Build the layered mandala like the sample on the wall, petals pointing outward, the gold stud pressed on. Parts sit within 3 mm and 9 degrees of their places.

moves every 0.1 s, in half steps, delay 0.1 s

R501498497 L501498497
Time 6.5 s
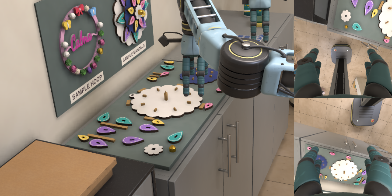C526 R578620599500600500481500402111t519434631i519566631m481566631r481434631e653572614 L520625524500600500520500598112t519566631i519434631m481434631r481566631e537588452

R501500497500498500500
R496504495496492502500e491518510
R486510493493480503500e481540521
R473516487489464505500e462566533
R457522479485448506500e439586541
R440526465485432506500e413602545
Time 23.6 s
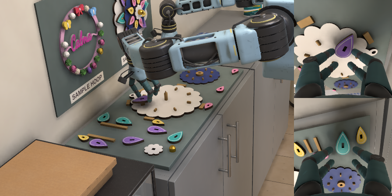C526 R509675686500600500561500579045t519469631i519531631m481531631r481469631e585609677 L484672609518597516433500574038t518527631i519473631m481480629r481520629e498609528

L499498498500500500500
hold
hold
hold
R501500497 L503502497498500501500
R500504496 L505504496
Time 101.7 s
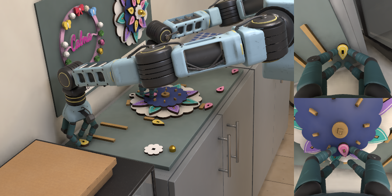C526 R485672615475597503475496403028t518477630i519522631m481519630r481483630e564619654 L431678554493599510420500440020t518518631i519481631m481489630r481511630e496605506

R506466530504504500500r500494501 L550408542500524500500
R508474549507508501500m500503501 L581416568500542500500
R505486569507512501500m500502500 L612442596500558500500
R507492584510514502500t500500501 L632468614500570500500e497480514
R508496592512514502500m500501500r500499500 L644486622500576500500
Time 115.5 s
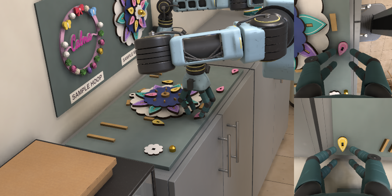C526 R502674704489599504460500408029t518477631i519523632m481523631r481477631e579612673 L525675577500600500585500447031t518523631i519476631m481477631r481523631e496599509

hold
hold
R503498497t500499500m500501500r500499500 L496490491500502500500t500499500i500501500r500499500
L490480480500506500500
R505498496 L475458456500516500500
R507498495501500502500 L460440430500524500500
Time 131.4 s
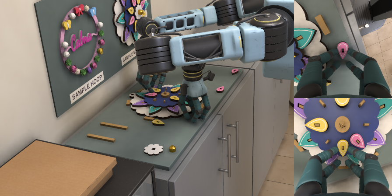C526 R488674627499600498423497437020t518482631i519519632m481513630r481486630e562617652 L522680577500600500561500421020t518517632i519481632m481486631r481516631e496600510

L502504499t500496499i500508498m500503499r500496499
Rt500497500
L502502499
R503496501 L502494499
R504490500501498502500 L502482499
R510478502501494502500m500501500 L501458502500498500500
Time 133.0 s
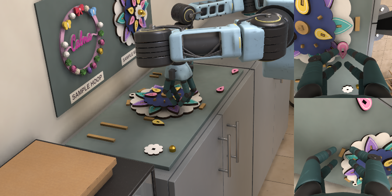C526 R524668643499600499503499400028t518477631i519523631m481522631r481478631e592615679 L511669586500600499586499450018t518517632i519483632m481489630r481511630e495596513

R675504565501384497500 L453500537501452502500
R670518563501390497500 L456502536501454502500
R655532559501400497500 L459504532501458502500e502500532
R618536544501424497500 L469506524501468502500
R579532528501448497500 L480506515501480502500
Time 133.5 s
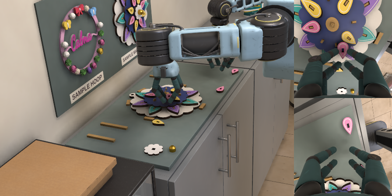C526 R560671658499600500577501436028t518477631i519523631m481523631r481477631e633604685 L500669594500600499599500483018t518517632i519483632m481489630r481511630e496597520

R540520513
hold
hold
R504500498
L501498497502500499500
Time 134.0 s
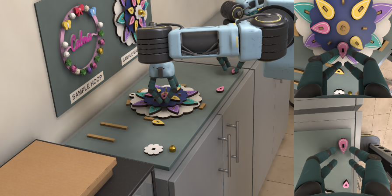C526 R567675661500600500586500450028t518477631i519523631m481523631r481477631e638602684 L498670595500600499599500490018t518517632i519483632m481489630r481511630e496597521

hold
hold
hold
hold
R498498494
L500500496
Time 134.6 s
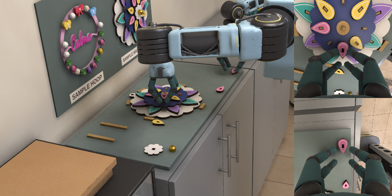C526 R568675661500600500586500450028t518477631i519523631m481523631r481477631e638602684 L498670595500600500599500490018t518517632i519483632m481489630r481511630e496597521

hold
hold
R501500497
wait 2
R502502499 L501500497499498498500
R504504498 L501502497
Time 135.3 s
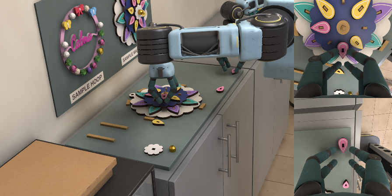C526 R567675660500600500586500450028t518477631i519523631m481523631r481477631e638602684 L498670595500600500599500490018t518517632i519483632m481489630r481511630e496597521

R504510498 L501508497501498497500
R504516498 L501512497501498497500
R501520497 L500516496
R501520497 L501516497
R501516497 L501512497
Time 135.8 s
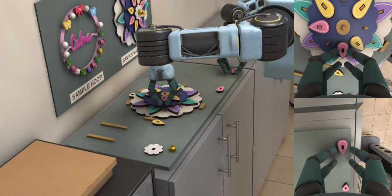C526 R568678660500600500586500450028t518477631i519523631m481523631r481477631e637603684 L498672595502600500600498491018t518517632i519483632m481489630r481511630e496598521

R501512497t500506500i500494500m500494500r500506500 L501508497t500497499i500504499
Rt500502500i500498500m500498500r500502500 Lt500499500i500501500
Rt500503499i500497499m500496499r500504499 Lt500501500i500499500m500499500r500501500
Rt500506500i500495500m500495500r500505500 Lt500504500i500497500m500496500r500504500
Rt500505500i500496500 Lt500505500i500495500m500494500r500506500
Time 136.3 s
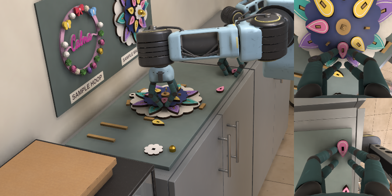C526 R567680660500600500586500450022t518480631i519519631m481518631r481482631e637603684 L498673595502600500600498491021t518518632i519481632m481488630r481512630e496599521

Rt500505500 Lt500505499i500494499m500492500r500509500
Rt500501499i500501500m500496500r500504500 Lt500502499m500493501r500507501
Rt500504499i500497499m500498499r500502499 Lt500500499i500496499
Ri500496499 Li500501500
R503492497r500501499 L501494497t500499500m500498500r500502500
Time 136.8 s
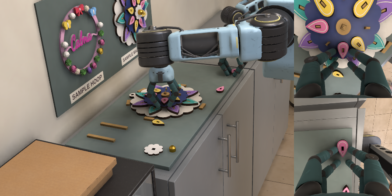C526 R567680661500600501586500450019t518481631i519517631m481513630r481486630e637603684 L498674595502600500600498491030t518522631i519476631m481480631r481520631e496599521

R503482497498498501500 L501490497i500503500
R497458493498494501500 L500478496500498500500m500499500r500501500
R489440485500486500500 L501470491500494500500
R468440461500462500500 L499468481500480500500
R447452436500436500500 L498476470500466500500
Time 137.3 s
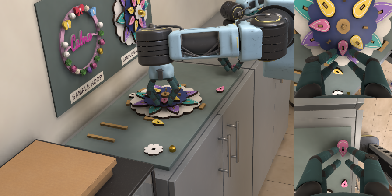C526 R566672658500600500590500457018t518483631i519517631m481513630r481487630e636602684 L498670594502600500600498495027t518521631i519478631m481479631r481521631e496597519

R426472412500412500500e384540514 L497486458500454500500
R412486398500394500500 L497494451501446502500
R405494392500386500500 L497498447499440503500
R402496391501382502500 L496498445498438501500
R400498392501380502500 L497498447498438501500
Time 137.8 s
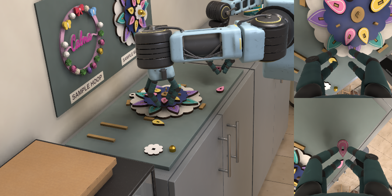C526 R548669639501600500597500526018t518483631i519517631m481513630r481487630e610611685 L498668585501600500595499532027t518521631i519478631m481479631r481521631e495596510

R400498397501380502500 L497498447500438500500
R398498397501380502500 L498500449500438500500e506494452
R396498403499382503500 L496504450498438501500
R398502408499388503500 L496518454498442501500
R408506420499398503500 L496532460498448501500
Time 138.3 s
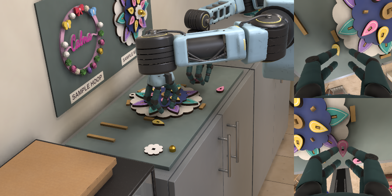C526 R530668621501600500552499585018t518483631i519517631m481513630r481487630e586615676 L497668575500600500575500566027t518521631i519478631m481479631r481521631e496595502

R430506441499422503500 L498536470500460500500
R453504461499450503500 L500532480500474500500
R477502481499474503500
L503508497
hold
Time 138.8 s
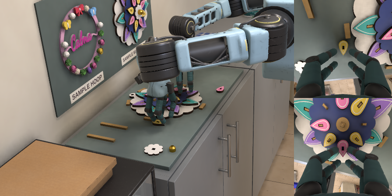C526 R518669610500600500510500599018t518483631i519517631m481513630r481487630e571614665 L496674571500600500559500581027t518521631i519478631m481479631r481521631e497598497

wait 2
R502500499
hold
R503500501
L503498503
hold
R503500501
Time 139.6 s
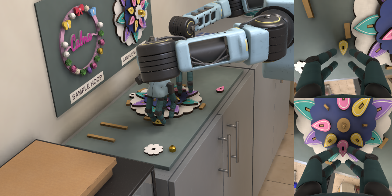C526 R518670610500600500510500600018t518483631i519517631m481513630r481487630e571614665 L496674571500600500559500581027t518521631i519478631m481479631r481521631e497598497

hold
hold
R503502501 L502502499
R503504501 L503506497
R503508501 L503512497498498501500
R503512501503500501500 L503518497
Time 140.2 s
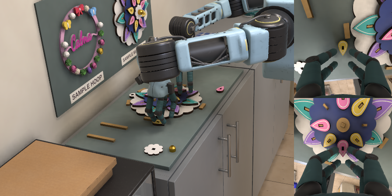C526 R518670611500600500510500600018t518483631i519517631m481513630r481487630e571614665 L496675571500600500559500581027t518521631i519478631m481479631r481521631e497598497

R503516501 L502522499
R503516501 L502524499501500502500
R503514501 L500520500
Rt500502499i500497499 L502514499t500495500i500505500m500505500r500495500
R502506499t500501500i500499500
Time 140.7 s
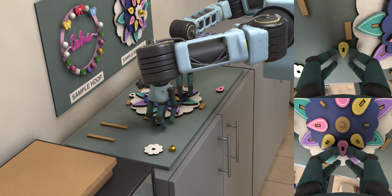C526 R518673611500600501510499600018t518483631i519517631m481513630r481487630e572616665 L496679570500600500558500581027t518521631i519478631m481479631r481521631e497600498

Rt500499500i500501500m500501500r500499500 Lt500495500i500505500r500495500
Rt500497500i500503500m500504500r500496500 L502502499t500495500i500505500m500505500r500495500
Rt500495500i500504500m500505500r500495500 Lt500500499i500500499m500505500r500494500
Li500500499
Ri500502500 Lt500497499i500505498m500502499r500496498
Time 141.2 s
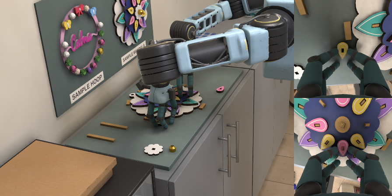C526 R518674611499600501510499600022t518481631i519520631m481516630r481484630e572616665 L496680571500600500558500582019t518517632i519481632m481485631r481518632e497600498

Rt500497501 Lt500495499i500506499
R500500500t500497501
R502496499i500501500 L501492497r500497499
R502490499500498500500t500496501 L499482498498502501500i500504499r500498500
R505478502500496500500 L501458502500506500500
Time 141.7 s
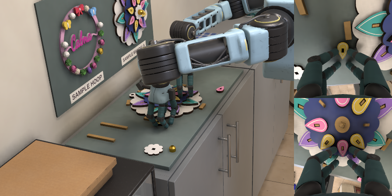C526 R518674611499600501510499600027t518478632i519522631m481518630r481482630e572616665 L496679571500600500558500581018t518516631i519482631m481487630r481515630e497600498

R513468505500490500500t500499500i500501500m500502501r500497501 L500438506500516500500t500497500
R533468517500476500500t500501499m500503501r500496501 L497438519500542500500
R553476528500458500500m500504501 L491452534498570501500
R573486539499442498500 L484472550498598501500e492484553
R585494547499432498500r500498500 L481486562500616500500
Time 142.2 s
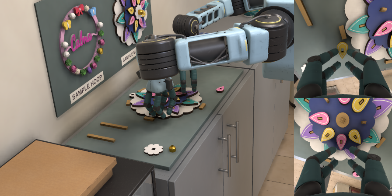C526 R523668614499600501494499600029t518477631i519523631m481521631r481479631e577613671 L495670574499600500577501564018t518516632i519482631m481487630r481514630e497596501

R591498551499426498500 L477494570500626500500
R593500550499422498500 L476498573500630500500
R592500548499422498500 L476498577500632500500
R591504546499422498500 L477500579500632500500
R586518544499426498500 L478502581500626500500
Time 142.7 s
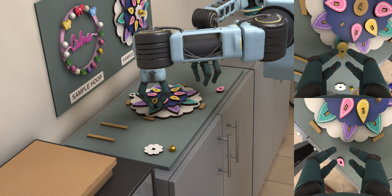C526 R541668624499600500445499583029t518477631i519523631m481522631r481477631e594610681 L490669588500600499598500481018t518516632i519482631m481487630r481514630e495596516

R577532539501432497500 L482504575500614500500
R558536530501448497500 L487506557503586501500
R538532519501466497500 L491506536503558501500
hold
R509510501 L498500505
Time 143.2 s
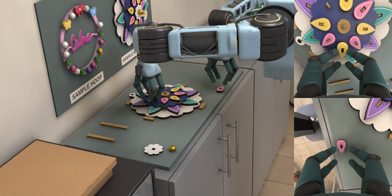C526 R553674631500600500417500556029t518477631i519523631m481522631r481477631e607609685 L486670601500600499566500425018t518516632i519482631m481487630r481514630e497598527

hold
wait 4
L501500497
R499498498 L500500496
hold
hold
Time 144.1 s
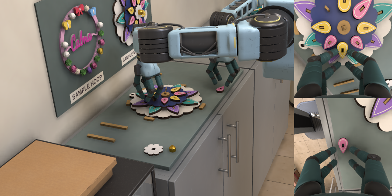C526 R554675631500600500417500555029t518477631i519523631m481522631r481477631e607610685 L486670602500600500564500423018t518516632i519482631m481487630r481514630e497598527

hold
hold
R501502497 L503500497
R500506496 L505504496502500499500
R500512494 L505508496
R500516496 L503512497501498497500
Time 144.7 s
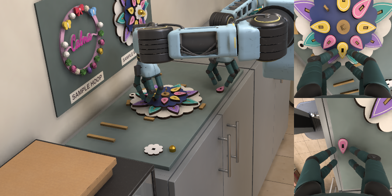C526 R553676631500600500417500555029t518477631i519523631m481522631r481477631e606610685 L486671601500600500564500423018t518516632i519482631m481487630r481514630e497599527

R501520497 L501514497
R501520497 L501516497
R501518497 L501512497
R501514497t500506500i500494500m500494500r500505500 L501508497t500498499i500504499
Rt500511500m500490500r500510500 L501504497t500499500i500501500
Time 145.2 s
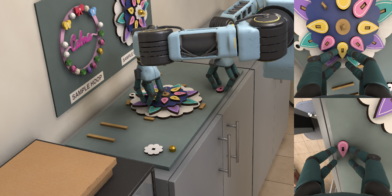C526 R553679630500600500417500555029t518477631i519523631m481522631r481477631e606611684 L486673601501600500565500424018t518516632i519482631m481487630r481514630e497600527

Rt500508500m500495500r500510500 Lt500501500i500499500m500499500r500501500
Rt500505500i500494499m500495500r500504500 Lt500503500i500497500m500496500r500504500
R504502498500500500500t500501500i500497499m500499500 Lt500505500i500495500m500494500r500506500
Rt500503499i500495498m500497499r500501499 Lr500505500
hold
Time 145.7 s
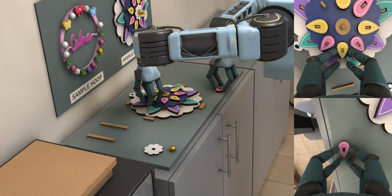C526 R553680631500600500417500555020t518484632i519521632m481514631r481485631e606612684 L486674601501600501565500424025t518520632i519478632m481484630r481517630e497600527

Lt500502500r500501500
R502500499 Lt500502500
R502492499 L502496499
R499482498 L501490497
R496458500500498500500 L503478492501494502500i500501500
R488440498500496500500 L502468480503484501500t500505500i500496500m500493501r500507501
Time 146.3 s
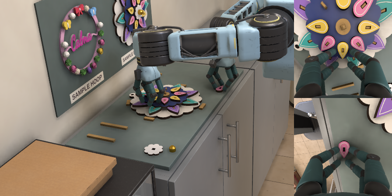C526 R553678631500600500417500555019t518485631i519521631m481513630r481487630e606611684 L486673601501600500565500424031t518523632i519476632m481481630r481519630e497600526

R469440498500490500500 L504468448500456500500t500514500i500487500m500483501r500517501e491474447
R445452497500484500500e451480492 L507476413500424500500m500483501
R420472497500478500500 L511486381500392500500t500509499i500490499r500512500
R406486498500474500500 L515492361500372500500
R399494497500472500500 L519496353499360498500
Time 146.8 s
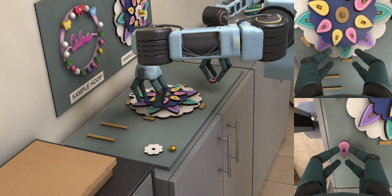C526 R545669631500600500413500548019t518485631i519521631m481513630r481487630e600608684 L487668590499600501587501451055t518536632i519465632m481466631r481534631e495596514

R395496498501472502500 L519498353499356498500
R395498498501472502500 L518500358499354498500
R393498499501470502500 L518500362497354499500
R393498499501470502500 L517502365497354497500
R395500498502470504500 L513504371498354496500
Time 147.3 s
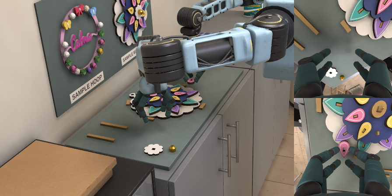C526 R524669630501600500405501530019t518485631i519521631m481513630r481487630e584608677 L490668561499600501589501546057t518537631i519463631m481464631r481536631e501595486

R400502499502472504500 L510518379498362496500
R410506499502476504500 L506532391499374498500
R433506500499482503500 L505536418497406499500
R457506501499488503500 L504532446497438499500
R478504500 L503520475497468499500
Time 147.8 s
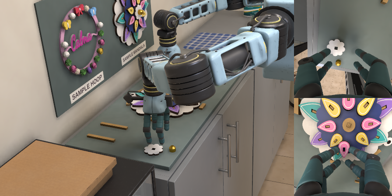C526 R504669630501600500401501511019t518485631i519521631m481513630r481487630e570608666 L492673536500600501513499599057t518537631i519463631m481464631r481536631e515598465

R492502501501496502500
hold
hold
hold
hold
hold
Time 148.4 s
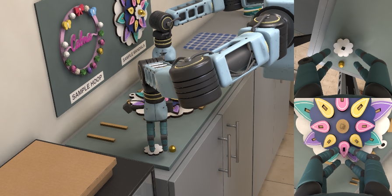C526 R501670630500600500400500509019t518485631i519521631m481513630r481487630e569608665 L492675534500600500503500600057t518537631i519463631m481464631r481536631e516599465

R503500503
R506500504 L503498503
hold
hold
R503498501
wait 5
R504502498 L504502500501498502500
R505504496499500498500 L504506500
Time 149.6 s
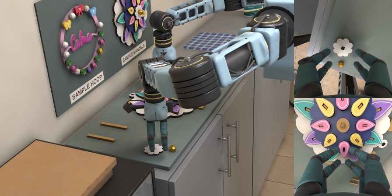C526 R502670630500600500400500509019t518485631i519521631m481513630r481487630e570608666 L492674535500600500503500600057t518537631i519463631m481464631r481536631e516599465

R505508496 L506512500
R503512497 L504518500e493498505
R504516498 L504522500e492498508
R503516501 L503522501
R503512501 L503518501
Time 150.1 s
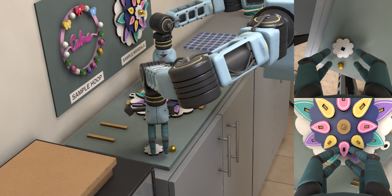C526 R502672629501600500400501509019t518485631i519521631m481513630r481487630e569609665 L493678534500600500502500600057t518537631i519463631m481464631r481536631e515599465

R503508501t500502499i500496499 L502514499t500494500i500506500m500506500r500494500
Rt500501500i500499500 L502508499t500488500i500512500m500512500r500488500
Rt500499500i500501500m500501500r500499500 Lt500488500i500512500m500512500r500488500
Rt500497500i500503500m500504500r500496500 Lt500491500i500508500m500512500r500488500
Rt500495500i500505500m500505500r500495500 Lt500499500i500502500m500506500r500496500
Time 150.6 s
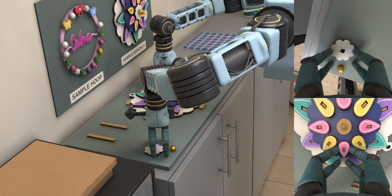C526 R502673629501600500400501509020t518484631i519521631m481513630r481487630e569610665 L493680534500600500502500600045t518530631i519468631m481469631r481529631e515599466

R500500500 Lt500495499i500508499m500503499r500499499
Rt500496500i500500499m500505501r500496501 Lt500493498i500511498m500505498r500496498
Rt500498500i500496500r500497501 Lm500504498
R503498501i500496500 Lt500494499i500510498m500505499
R503490501m500502500 L502500499
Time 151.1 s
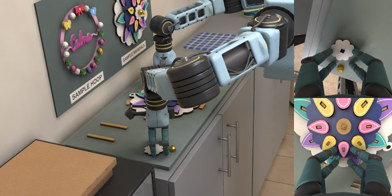C526 R502674630501600500400501509029t518479631i519524631m481519631r481481631e569610665 L493680535499600500502500600044t518529631i519468631m481475630r481522630e515599466

R503478501r500499500 L502496499
R503456503r500499500 L502492499
R508438508 L502488499
R519438520r500499500 L503482501t500493499i500510499m500503500r500497500
R529452533 L503472501t500493499i500509499m500505499r500495500
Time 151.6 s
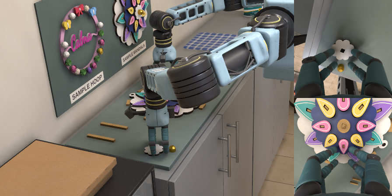C526 R503667630501600500400501509026t518479631i519521631m481521631r481479631e570606667 L492679534500600500502500600034t518525631i519475630m481478630r481520629e515599465

R540472548 L505446507500504500500t500493498i500510498m500506498r500494499
R547486556 L508424518500512500500t500493498m500505498
R550494562 L511420547500530500500t500493498i500511497m500504499r500497499
R552498563 L515432578498552501500t500492498i500513497m500504499r500497499
R551500565 L518456610498574501500r500497499
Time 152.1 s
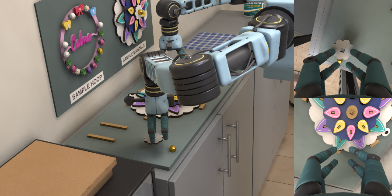C526 R510662640500600500400500509026t518479631i519521631m481521631r481479631e580604675 L493667539500600500512500599034t518524630i519474631m481485628r481514629e513596468

R551502565 L518476631500588500500e422480619
R551502565500500500500 L519490644500594500500
R552500563 L521496647500598500500
R551502559 L520498650500598500500
R547504554 L519498653502598499500
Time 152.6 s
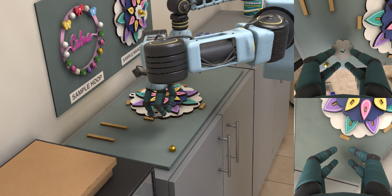C526 R519662652500600500400500509026t518479631i519521631m481521631r481479631e591604681 L496663562500600499562501578034t518524630i519474631m481487628r481512628e500593488

R534506540 L518500655502598499500
R522506526 L514502657502598499500
R512504512 L513508649503594501500
L512514636503586501500
L508516603504564500500
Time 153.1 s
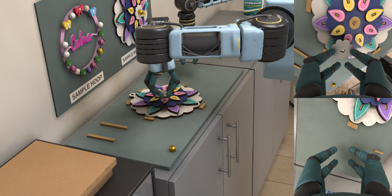C526 R526663661500600499400500509026t518479631i519521631m481521631r481479631e599604684 L499663597500600499599500515034t518524630i519474631m481487628r481512628e496595524

L506516567503542501500
L502510532503522501500
hold
hold
hold
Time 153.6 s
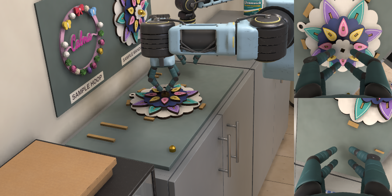C526 R526663661500600500400500509026t518479631i519521631m481521631r481479631e599604684 L500666608500600499600500490034t518524630i519474631m481487628r481512628e498597533

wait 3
R500498496
L498500496
R500498496
hold
hold
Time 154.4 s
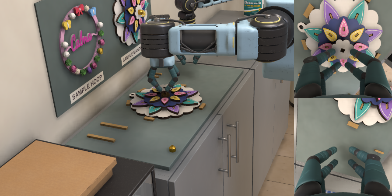C526 R526663660500600500400500509026t518479631i519521631m481521631r481479631e598604684 L499666608499600500600500490034t518524630i519474631m481487628r481512628e498597533

R501498497 L503502497
L505504496
L505510496
L505514496
L503518497500498500500
L503518497e502502504
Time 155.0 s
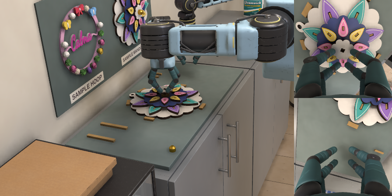C526 R526663660500600500400500509026t518479631i519521631m481521631r481479631e598604684 L500668608500600500600500490034t518524630i519474631m481487628r481512628e498598533

L501514497
L501510497m500499500
Lt500496499i500509497m500495501r500505501
Lt500502500i500501499m500488503r500513503
Lt500506500i500495500m500483503r500518503
